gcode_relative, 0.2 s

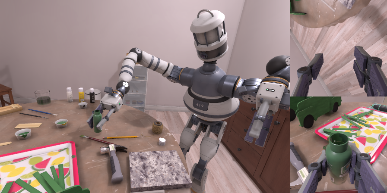R 650 -182 105, 84 34 -43, 37 -93 0, 30. L 436 293 203, 64 1 -77, -77 6 -64, 55. Camera 903 301 413, -70 -63 -33, -69 72 7

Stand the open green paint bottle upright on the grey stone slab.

T1 G91 G1 X-12.2 Y46.5 Z0.8 A-0.2 B-0.1 C4.0 S0.0
